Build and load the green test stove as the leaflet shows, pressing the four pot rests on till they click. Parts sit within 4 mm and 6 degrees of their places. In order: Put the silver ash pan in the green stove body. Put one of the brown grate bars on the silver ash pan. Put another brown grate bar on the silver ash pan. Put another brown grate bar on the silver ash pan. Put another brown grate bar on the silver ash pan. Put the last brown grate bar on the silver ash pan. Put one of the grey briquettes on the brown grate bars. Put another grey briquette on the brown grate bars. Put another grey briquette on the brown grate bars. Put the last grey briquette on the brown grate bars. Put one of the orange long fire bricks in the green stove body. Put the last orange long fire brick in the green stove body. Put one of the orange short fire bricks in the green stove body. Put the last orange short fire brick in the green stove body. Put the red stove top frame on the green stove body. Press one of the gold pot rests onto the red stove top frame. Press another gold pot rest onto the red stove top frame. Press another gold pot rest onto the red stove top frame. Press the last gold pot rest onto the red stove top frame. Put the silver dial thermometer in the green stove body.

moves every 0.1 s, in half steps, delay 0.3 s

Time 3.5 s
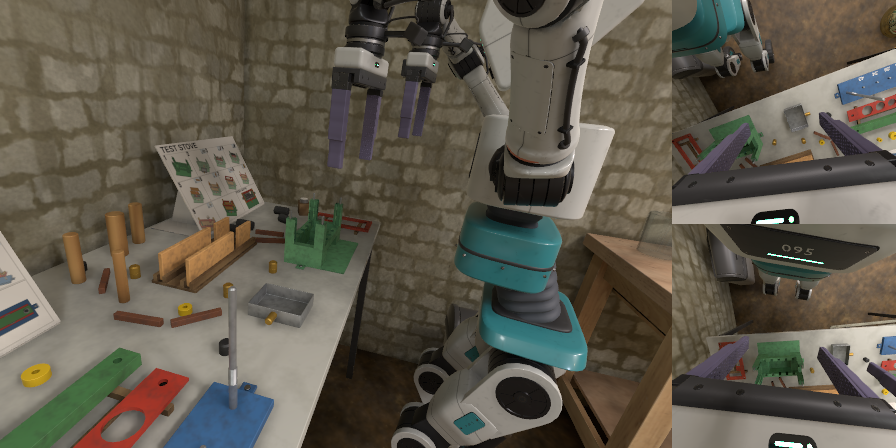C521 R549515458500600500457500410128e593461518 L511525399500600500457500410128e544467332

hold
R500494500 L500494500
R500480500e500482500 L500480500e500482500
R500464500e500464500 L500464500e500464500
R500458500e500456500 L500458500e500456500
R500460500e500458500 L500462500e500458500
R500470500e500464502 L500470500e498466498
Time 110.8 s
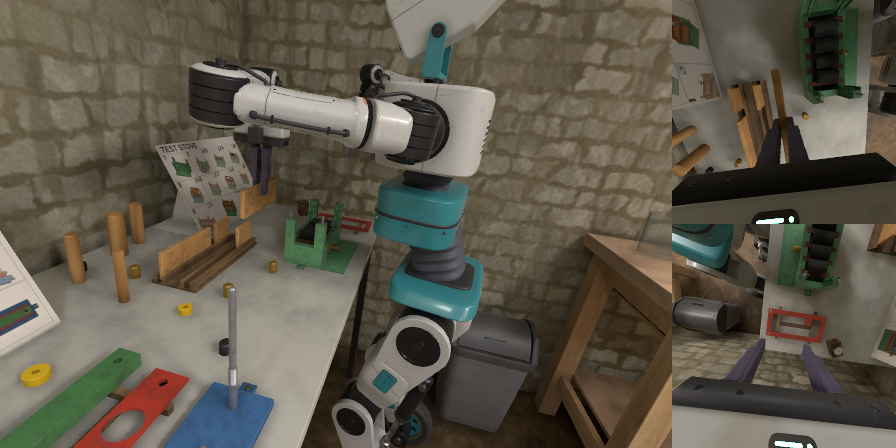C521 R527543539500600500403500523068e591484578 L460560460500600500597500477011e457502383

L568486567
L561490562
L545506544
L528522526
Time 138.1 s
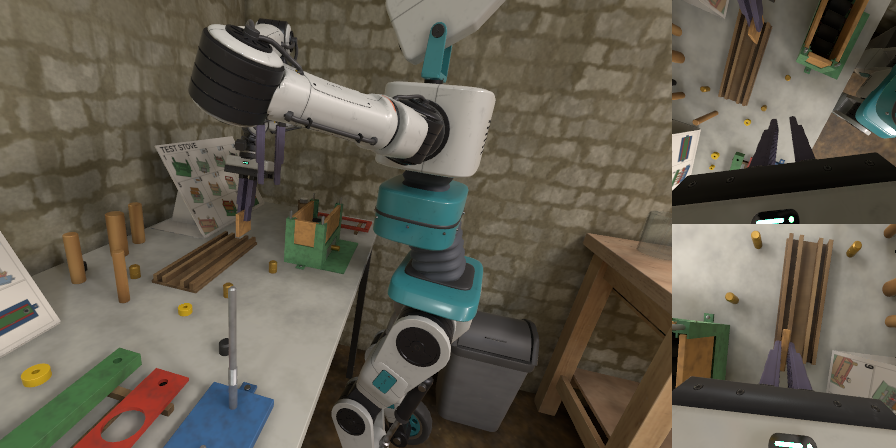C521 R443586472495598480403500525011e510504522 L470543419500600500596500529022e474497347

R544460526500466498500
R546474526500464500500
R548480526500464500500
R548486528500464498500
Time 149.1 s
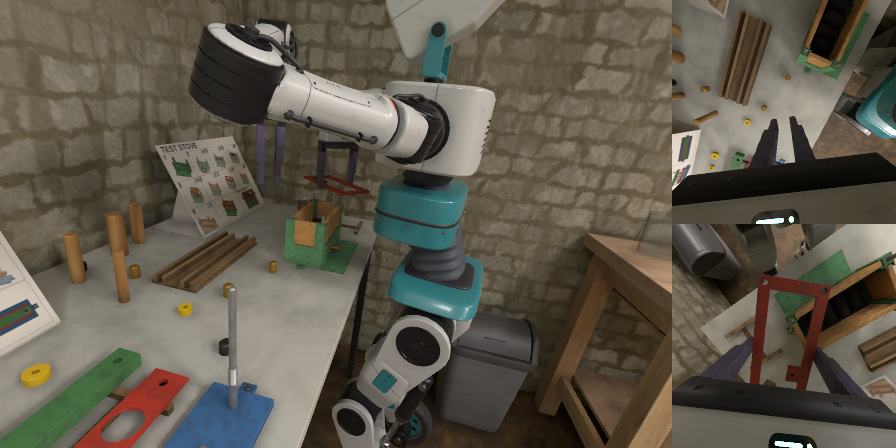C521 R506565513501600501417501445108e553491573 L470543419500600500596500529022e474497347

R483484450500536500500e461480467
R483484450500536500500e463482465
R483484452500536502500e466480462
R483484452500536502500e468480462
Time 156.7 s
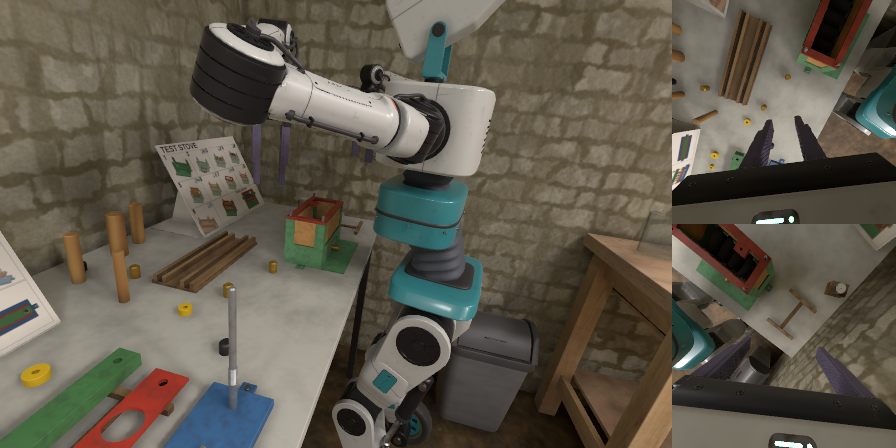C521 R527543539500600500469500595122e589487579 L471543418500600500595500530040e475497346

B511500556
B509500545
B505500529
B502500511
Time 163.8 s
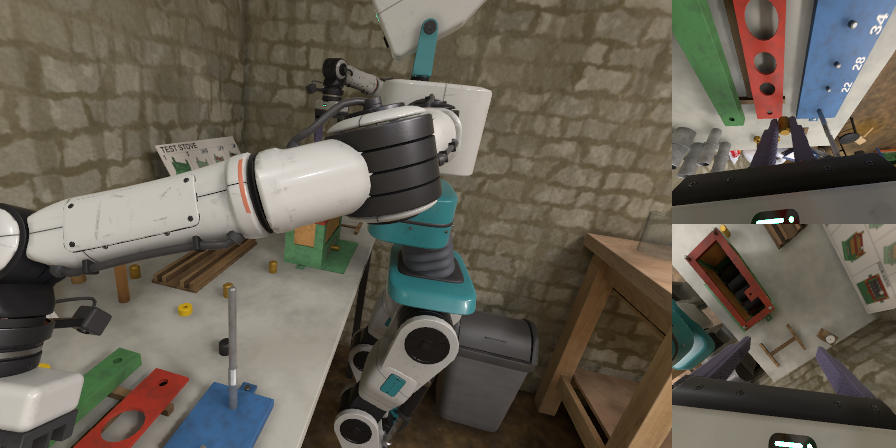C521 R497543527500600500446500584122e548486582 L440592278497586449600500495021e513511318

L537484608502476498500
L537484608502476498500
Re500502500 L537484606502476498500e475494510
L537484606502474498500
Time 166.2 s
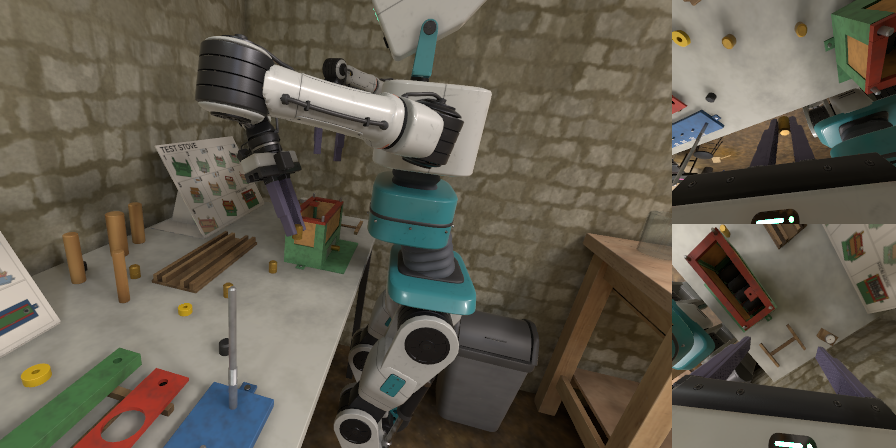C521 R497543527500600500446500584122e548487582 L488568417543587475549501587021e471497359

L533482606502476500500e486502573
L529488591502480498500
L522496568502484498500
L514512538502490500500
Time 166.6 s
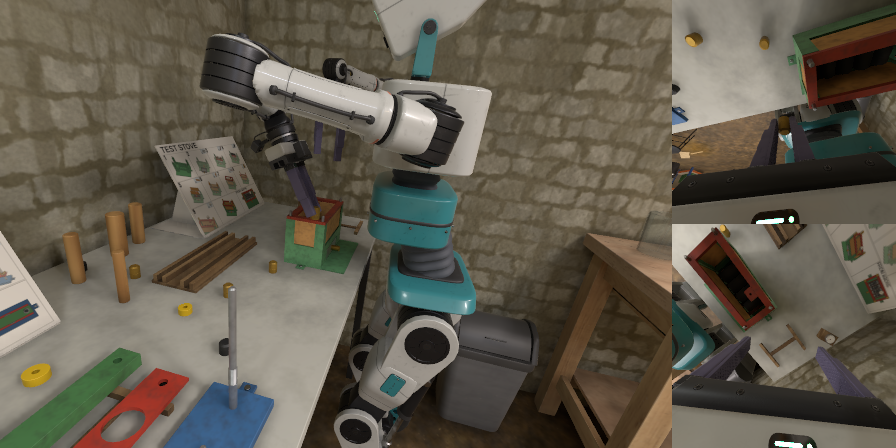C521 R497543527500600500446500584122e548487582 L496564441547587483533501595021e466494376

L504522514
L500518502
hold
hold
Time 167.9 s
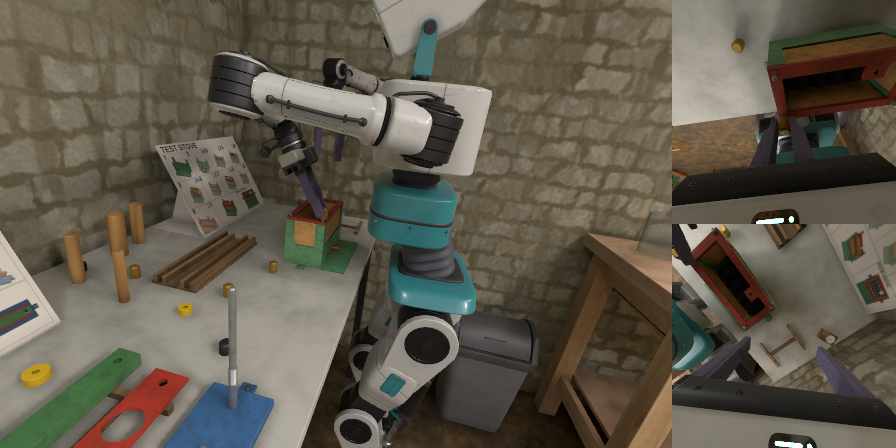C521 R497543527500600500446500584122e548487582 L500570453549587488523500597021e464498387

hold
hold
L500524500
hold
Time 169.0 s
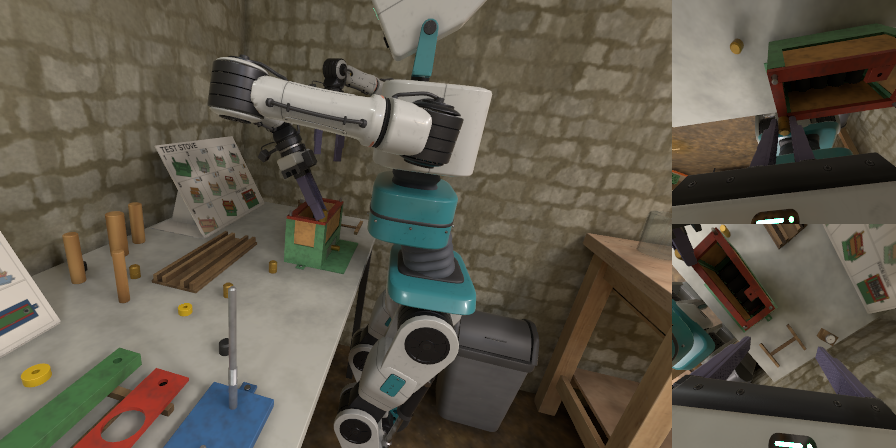C521 R497543527500600500446500584122e548487582 L500571453549586488524500597021e464500387

L502498500500500500513
L500500500
hold
hold
hold
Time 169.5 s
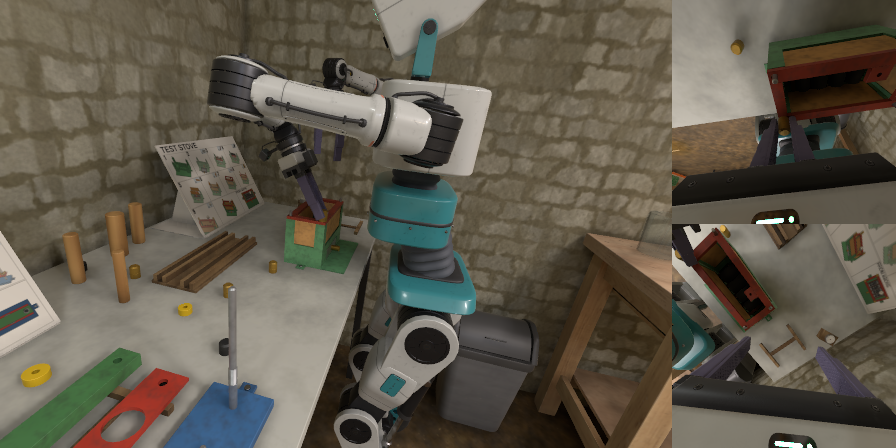C521 R497543527500600500446500584122e548487582 L500571453548587488524500597021e464499387

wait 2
L500478500
L500456500
L500456498
L495466491500498502500
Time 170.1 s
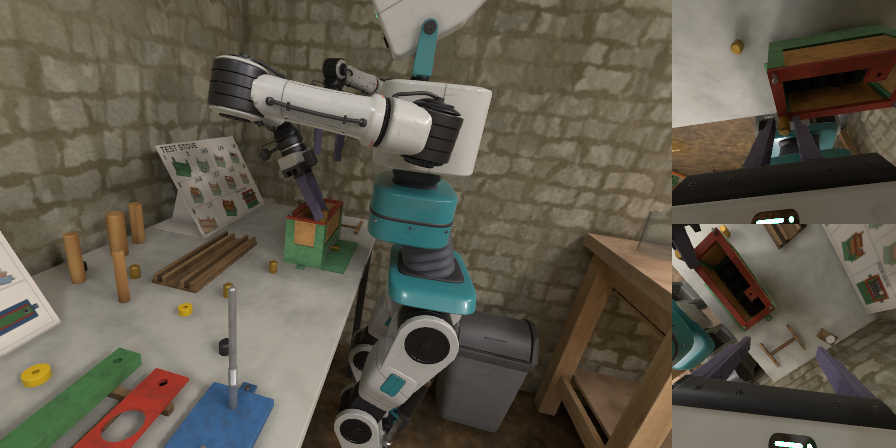C521 R497543527500600500446500584122e548487582 L500571453548587488524500597034e464499387

L480480473501496504500
L465494454501494508500
L455504436501492510500
L445506425502490514503
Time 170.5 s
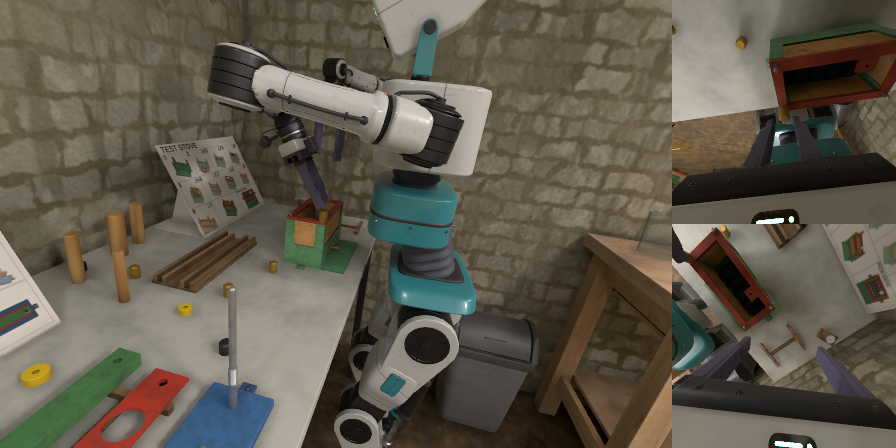C521 R497543527500600500446500584122e548487582 L499562452548587489523500597034e465495385

L442506419502490514500
L442506419502490514500
L442506419502490514500
L440506420500490514505
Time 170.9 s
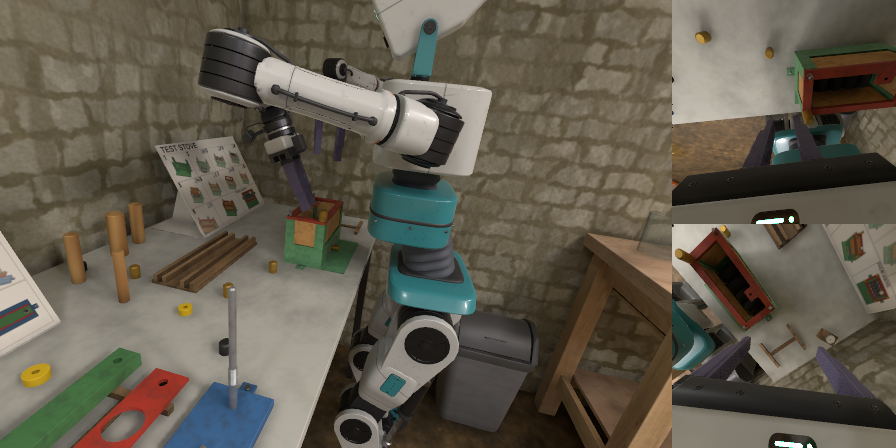C521 R497543527500600500446500584122e548487582 L490562439541591493517500599034e468493369

L440506418500490514500
L442506419500490514500e544500437
L444506421498490514500
L445504427498490514500
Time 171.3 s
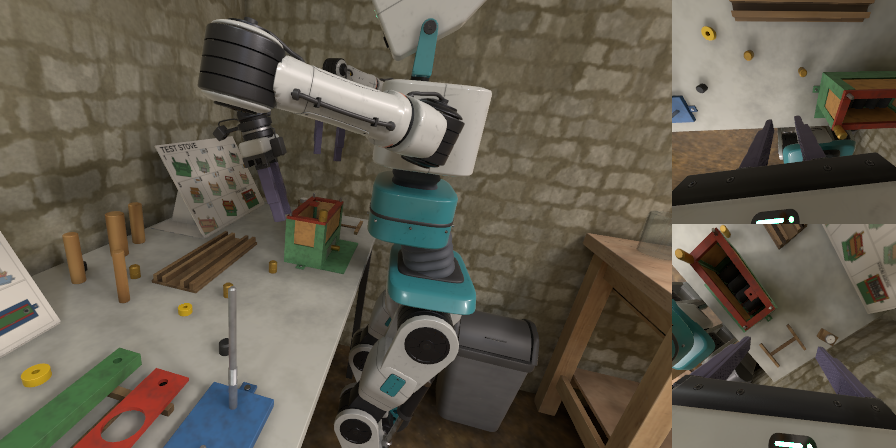C521 R497543527500600500446500584122e548487582 L478563423533594498510499600039e476494350

L457504441500492512500
L470504462499494508500
L485502482
hold
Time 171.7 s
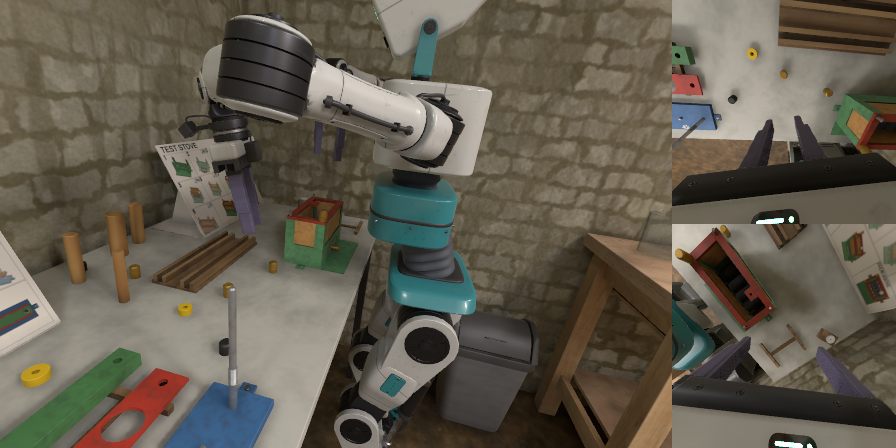C521 R497543527500600500446500584122e548487582 L464564404522598500501500600039e485496338

L500500500
hold
B499500499
B494500491
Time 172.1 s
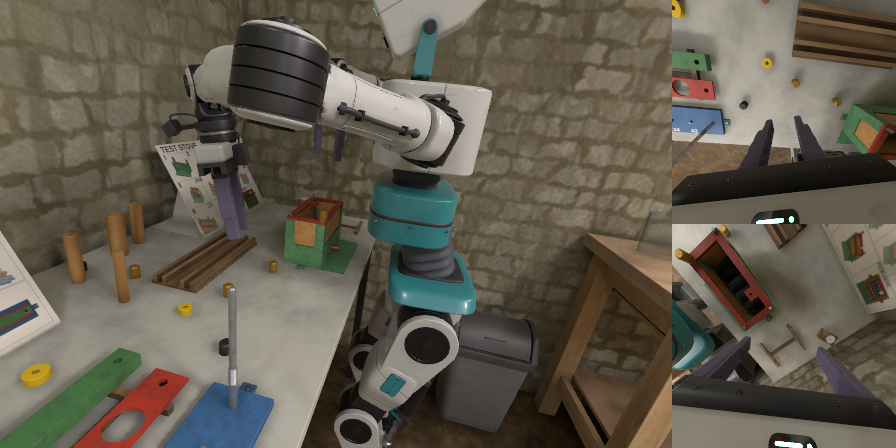C521 R497543527500600500446500584122e548487582 L460565398519598501498500600039e488497334

B486500476
R504500501 L502498502 B476501460
B467502447
L502498502 B461502439
R502498500 B458502434
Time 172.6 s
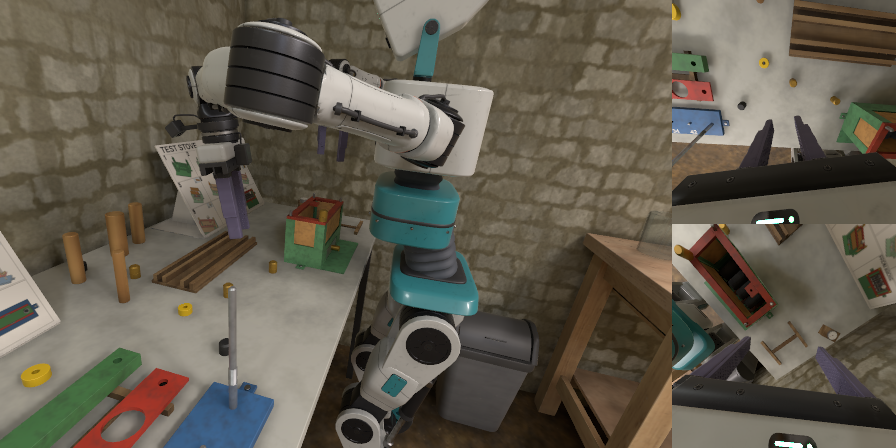C521 R502543528500600500449500586122e555486582 L461565401519598500501500600039e487497337

B458502433
B461502438
B467502447
B475502460
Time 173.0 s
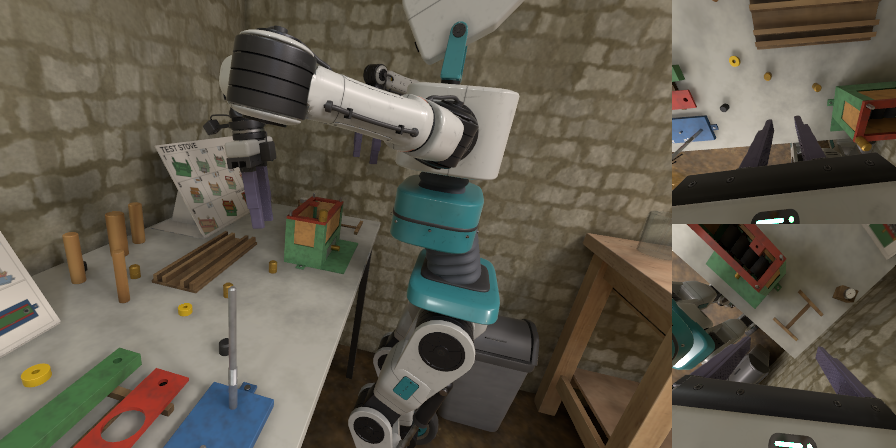C521 R534543534500600500466500594122e595487577 L471565417518598496519500598039e484497348

B485501475
B495500490
R496502501 L498502498
hold
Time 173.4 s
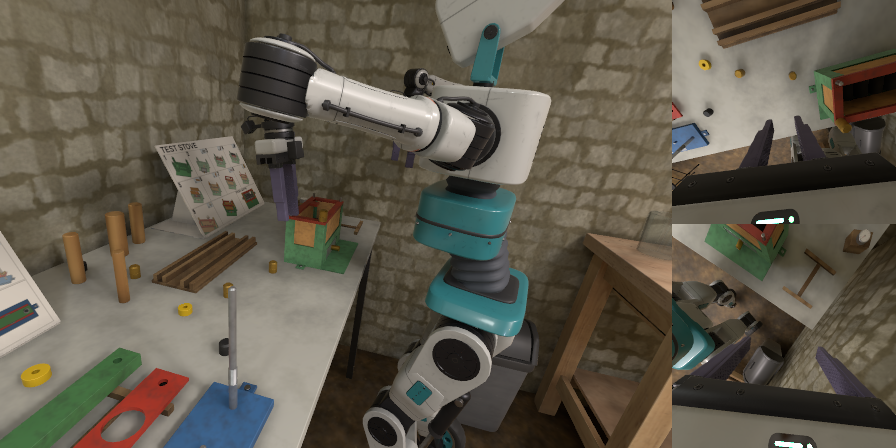C521 R562543534499600500480500598122e631487566 L481565428517598494534500594039e483497359

hold
hold
R500500500
hold
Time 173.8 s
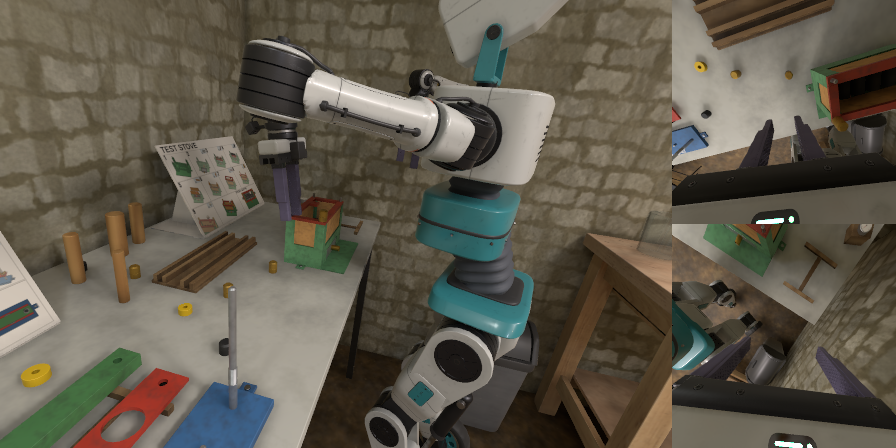C521 R566543533500600500483500599122e634487564 L482565429517598493537500593039e483497360

hold
L498502498
L482510488500498502500
L462522475503494506500
L442532464503492510500
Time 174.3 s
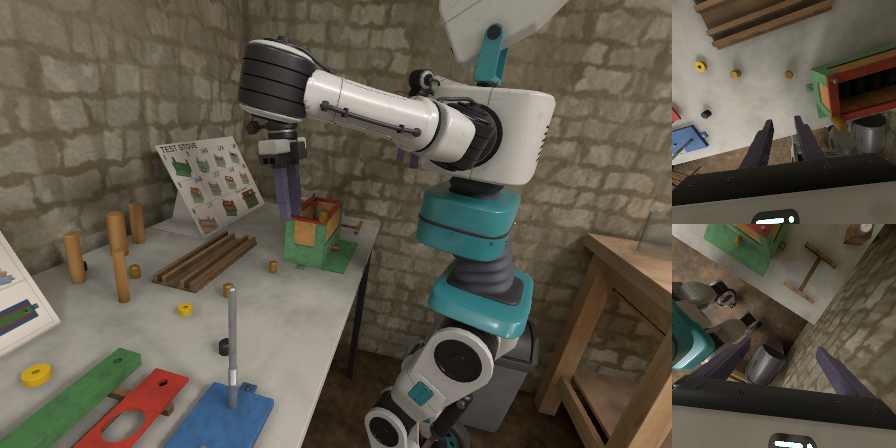C521 R566543533500600500483500599122e634487564 L482565429517598493537500593039e483497360

L431540453504492512500
L424544450504490514500
L422546450504490514500
L427550454504490514500
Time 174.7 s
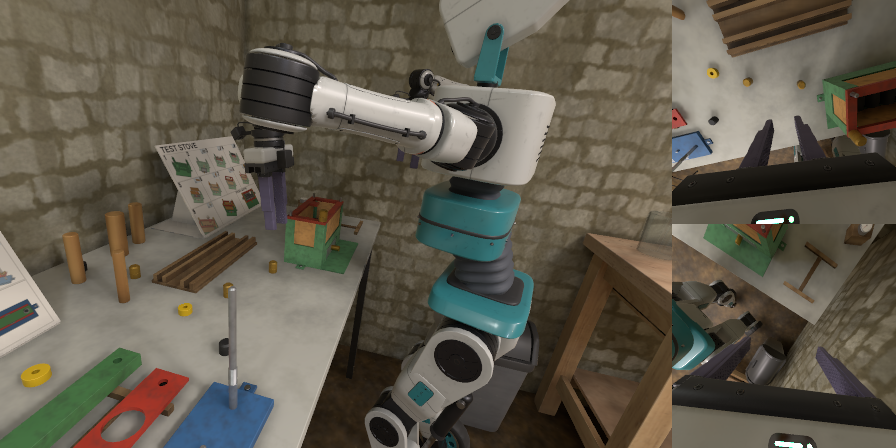C521 R566543533500600500483500599122e634487564 L473570423513599496533500594039e485499355

L433556457502490512500
L455564470501494508500
L478566485501498506500e500512500
L491558495e497506505
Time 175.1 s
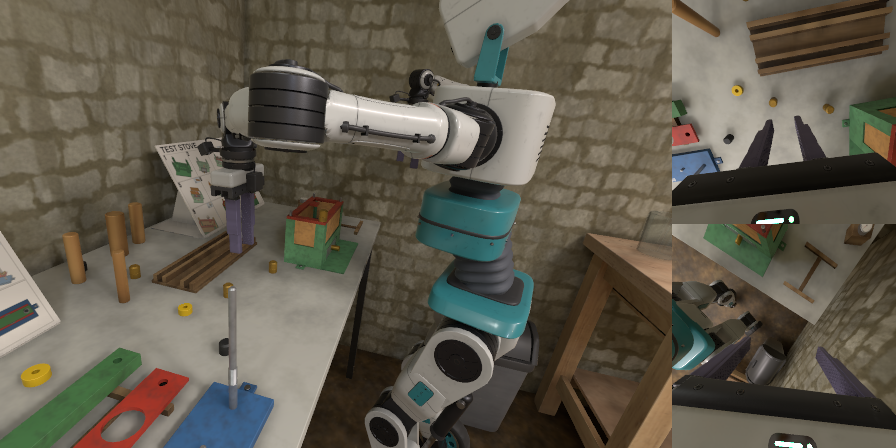C521 R566543533500600500483500599122e634487564 L456581412504600499525500597039e489504348

L498544500
L500524500
hold
hold
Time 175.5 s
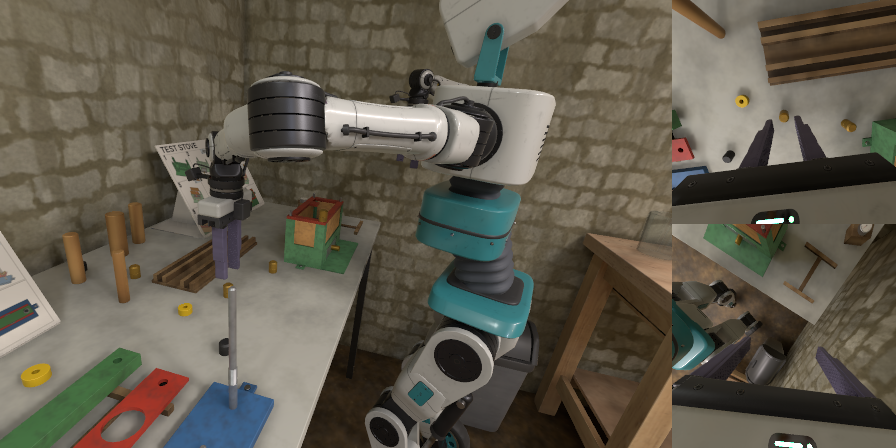C521 R566543533500600500483500599122e634486564 L452595409501600500523500597039e489507347

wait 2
L500522500
L500544500
L500550502
L500542500
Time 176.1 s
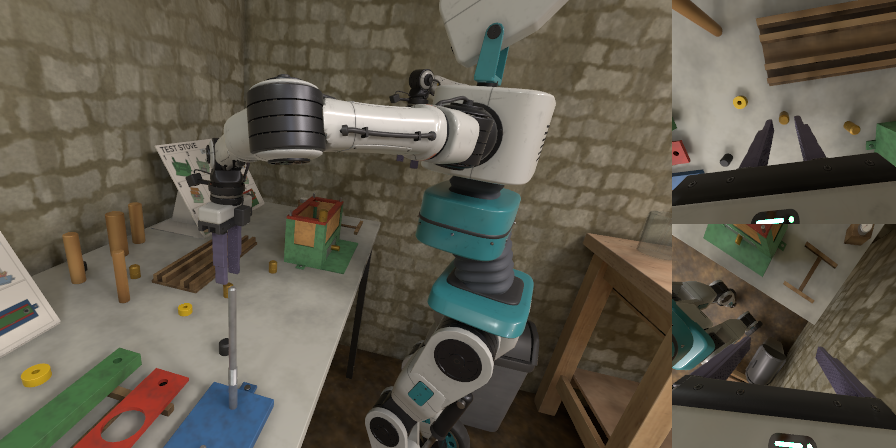C521 R566543533500600500483500599122e634486564 L452596409500600500523500597039e488507348

L500524500
hold
hold
L500500500502500500461
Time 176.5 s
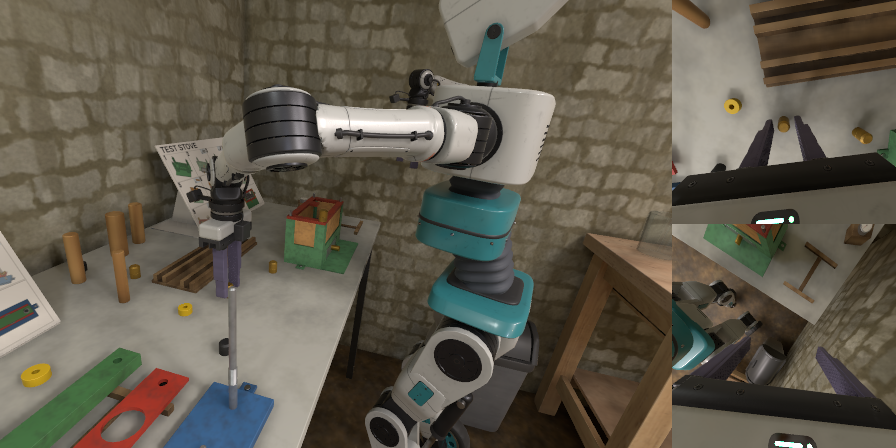C521 R566543533500600500483500599122e634486564 L451606409500600500523500597039e487510350

hold
hold
hold
hold
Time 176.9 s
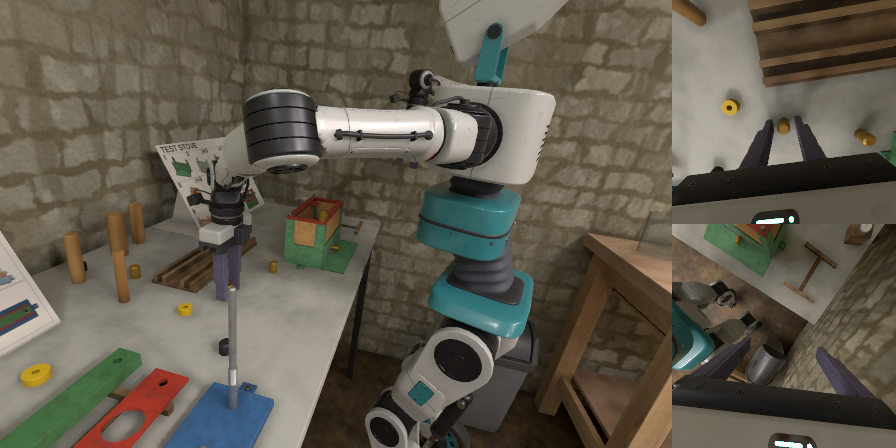C521 R566543533500600500483500599122e634486564 L452607409501600500523500597039e487510350

hold
hold
hold
L500476500
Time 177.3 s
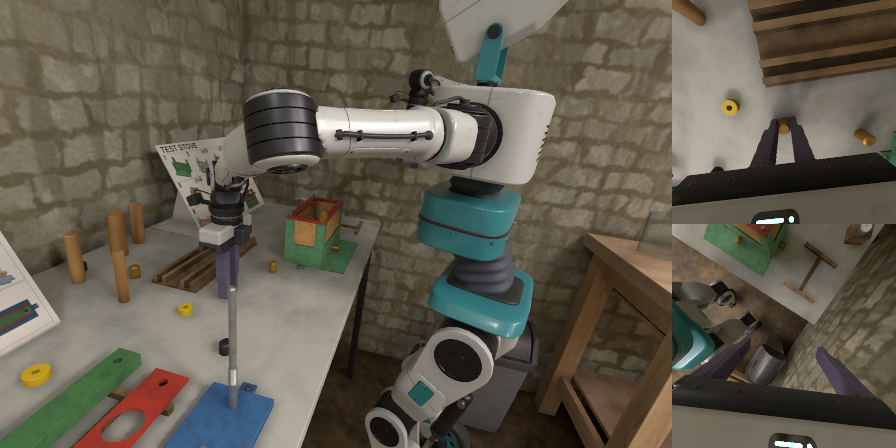C521 R566543533500600500483500599122e634486564 L452607409501600500523499597021e487510350

L500450502
L505434509
L513430520
L524434543
L536440566e481474535
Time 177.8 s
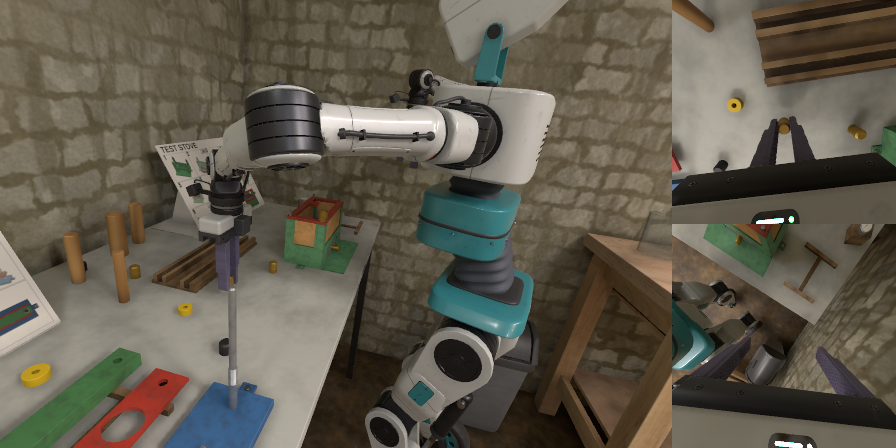C521 R566543533500600500483500599122e634486564 L452600410500600501524499597021e488509349

L541446575
L543450579
L543454579
L543454579500500500500
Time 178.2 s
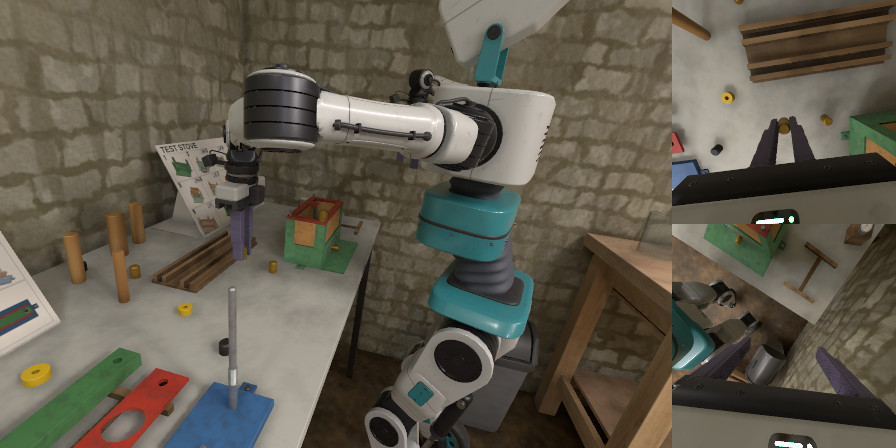C521 R566543533500600500483500599122e634487564 L458586421500600500524500597021e486505351

L544454581
L543454579
L541454577
L538458571e491468566
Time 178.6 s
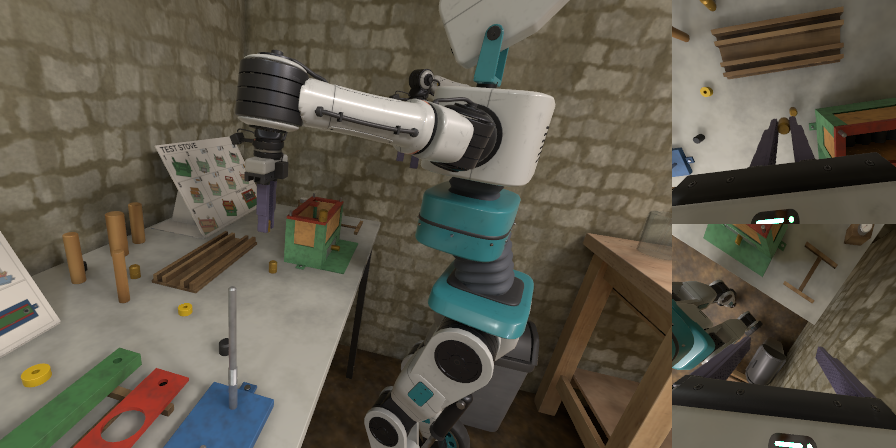C521 R566543533500600500483500599122e634487564 L467575438500600500524500597021e481500363

L530470558e496472555
L522486539e497488539
L511506521
L503520506
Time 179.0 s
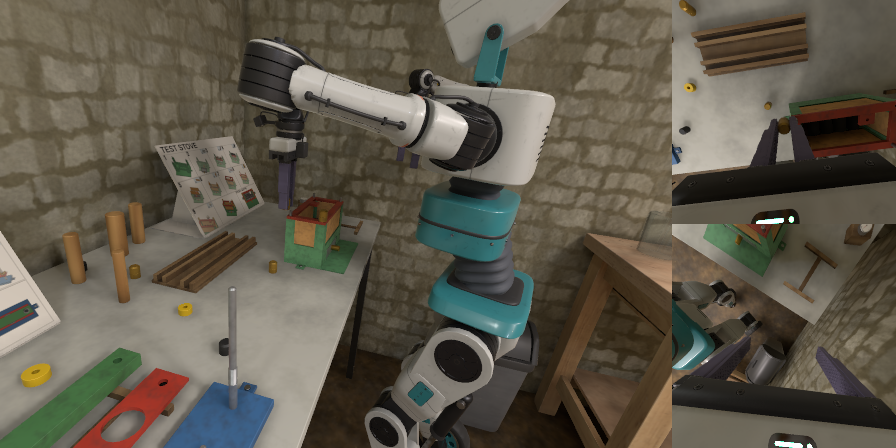C521 R566543533500600500483500599122e634487564 L476566455500600500524500597021e478494378

L500516500
hold
L500500500
hold
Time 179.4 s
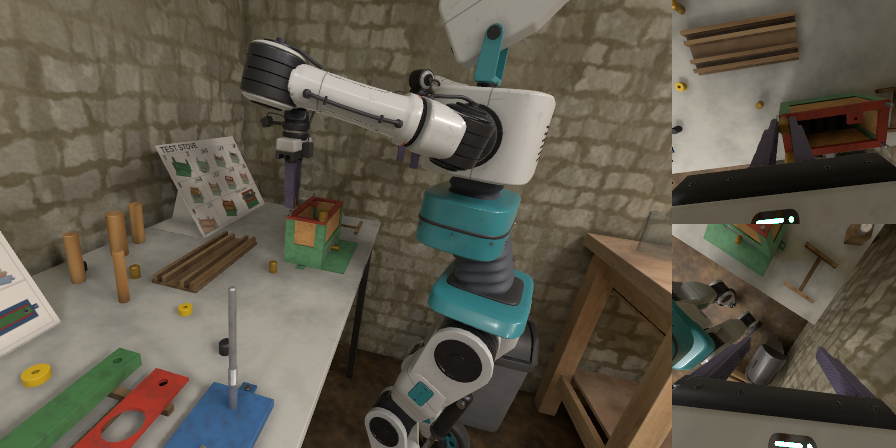C521 R566543533500600500483500599122e634487564 L478567458500600500523500597021e477493384

hold
L500504500
L500508498
L500514498
L500518500
L500522500
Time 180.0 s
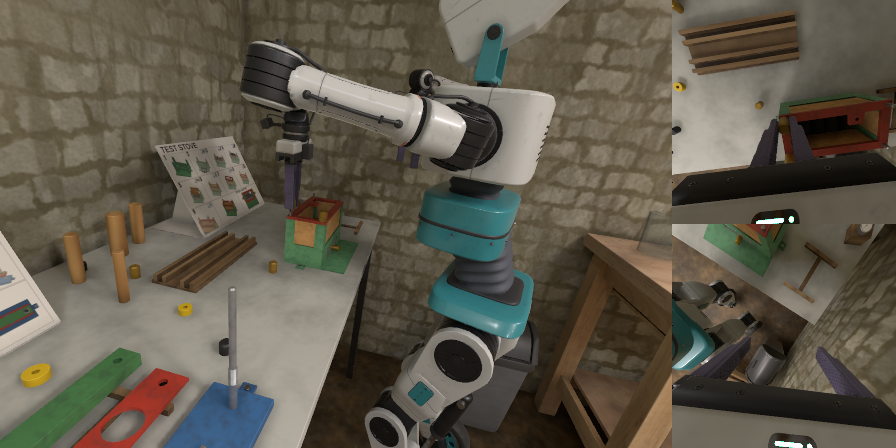C521 R566543533500600500483500599122e634487564 L478568458500600500523500597021e477494384

L500522500
L500518500
L500524500
L500526500
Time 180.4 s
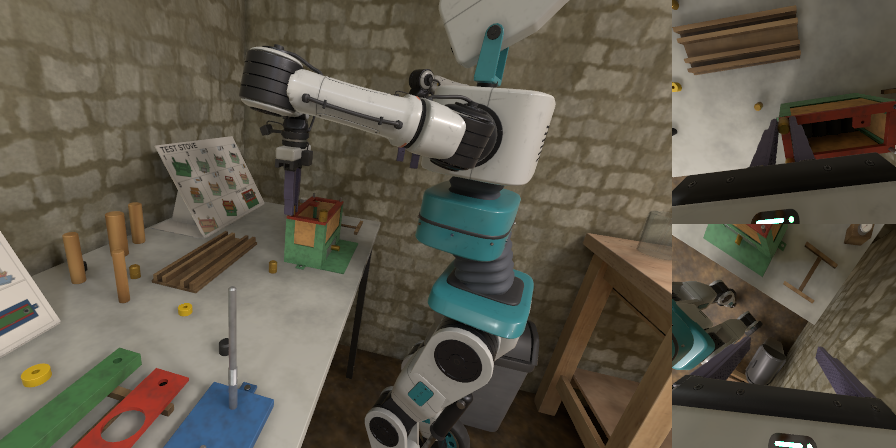C521 R566543533500600500483500599122e634487564 L478572458500600500523500597021e477496384

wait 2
L500516500
L500506500
L500502500
L500496500
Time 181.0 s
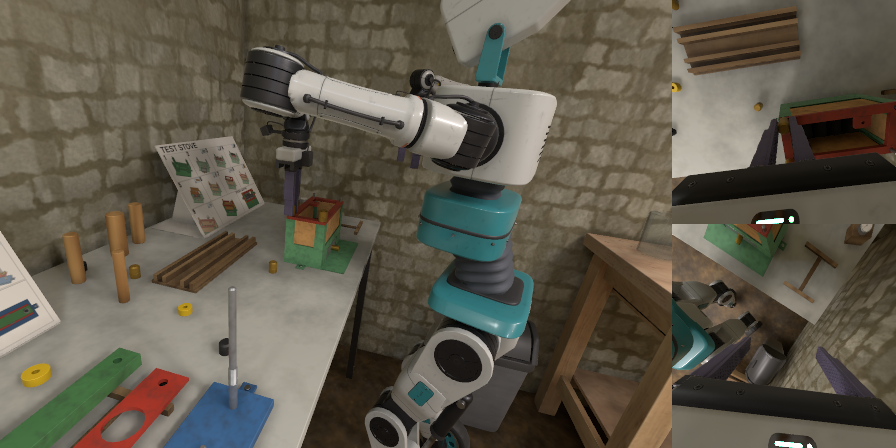C521 R567543533500600500483500599122e634487564 L478572458500600500523500597021e477496384

hold
hold
L500498500500500500513
L500500500
hold
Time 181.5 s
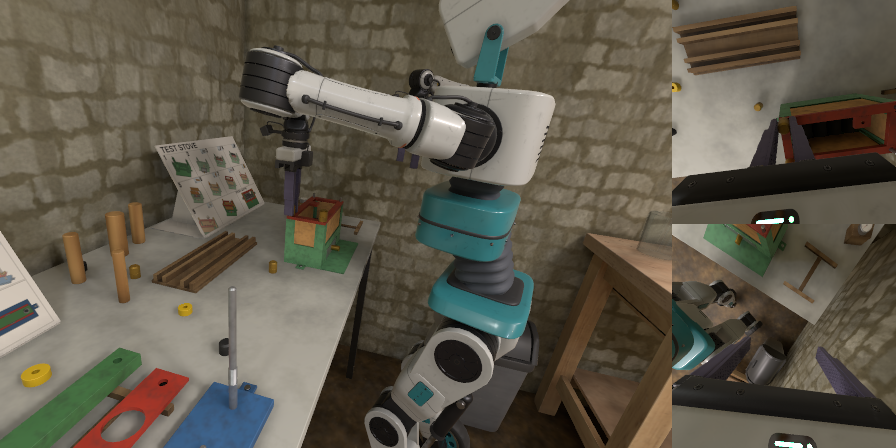C521 R566543533500600500483500599122e634487564 L478572458500600500523500597021e477496384

hold
hold
hold
hold
L500476500
